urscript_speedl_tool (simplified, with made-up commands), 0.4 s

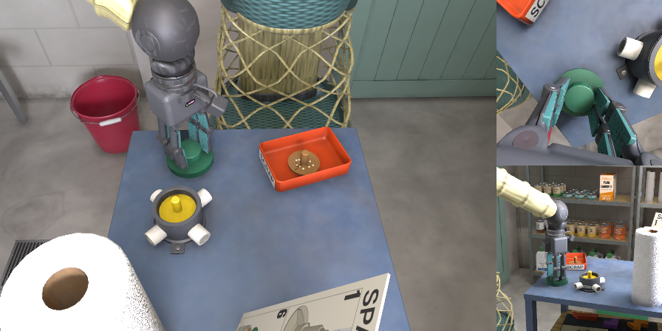R -108 515 472, 0 100 0, -71 0 -70, 42. Camera 555, 0 77 64, 100 0 0

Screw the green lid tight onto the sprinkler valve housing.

speedl(in_tool([0.010, 0.011, -0.133, 0.00, 0.01, -1.68]), a=5)
rq_move(180)
